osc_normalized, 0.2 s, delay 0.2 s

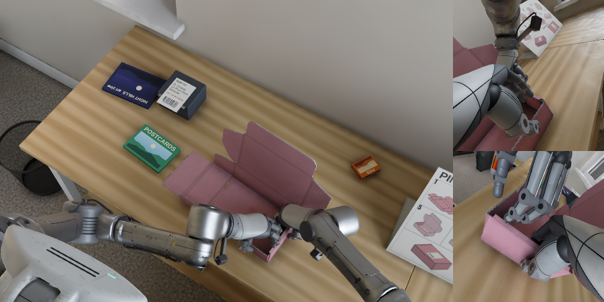R 570 -168 34, 0 -1 -100, 8 100 -1, 7, tips 17 41 133, 24 64 135, 6 64 134, -11 63 131. L 482 -129 89, 5 -22 -98, -76 63 -18, 46, tips 14 -20 134, 25 -82 135, 6 -81 136, -12 -82 131. Base. Camera 57 -236 1323, 44 24 -87, 52 -86 3

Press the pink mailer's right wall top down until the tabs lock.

[0.000, 0.002, 0.001, 0.000, 0.000, 0.000, 0.86, -0.004, -0.004, 0.007, 0.000, 0.000, 0.000, 0.000, 0.000, 0.000, 0.000, 0.000, 0.000, -0.004, 0.002, -0.043, 0.000, 0.000, 0.000, 0.12, 0.000, 0.000, 0.000, 0.000, 0.000, 0.000, 0.000, 0.000, 0.000, 0.000, 0.000, 0.000, 0.000, 0.000, 0.000]
